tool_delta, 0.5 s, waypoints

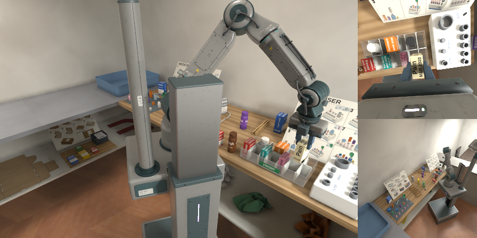R 469 471 673, 19 97 15, 64 -1 -77, 29. Base. Camera 1450, -1 46 89, 100 2 0

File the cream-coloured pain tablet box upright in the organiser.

R474528529501500492495 B500500500
